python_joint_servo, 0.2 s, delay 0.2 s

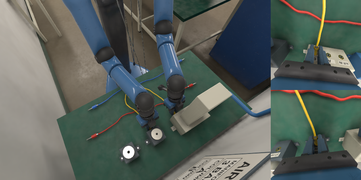R joints -6 20 80 -1 -86 5, 609 -168 52, 25 0 -97, -1 100 0, 17. L joints -26 29 66 -6 -82 26, 608 -13 52, 25 0 -97, -1 100 0, 17. Torso joints 675. Base. Camera 719 -290 767, -41 21 -89, 51 86 -3
right.servo_j([-0.100, 0.347, 1.396, -0.022, -1.498, 0.092])
right.gripper.move(0.017)
left.servo_j([-0.449, 0.503, 1.150, -0.108, -1.432, 0.458])
left.gripper.move(0.017)
torso.move(0.675)
base.move(0.000, 0.000, 0.000)

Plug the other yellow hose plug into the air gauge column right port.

right.servo_j([-0.102, 0.309, 1.456, -0.023, -1.500, 0.093])
right.gripper.move(0.000)
left.servo_j([-0.462, 0.466, 1.215, -0.122, -1.441, 0.469])
left.gripper.move(0.000)
base.move(0.001, 0.000, 0.000)
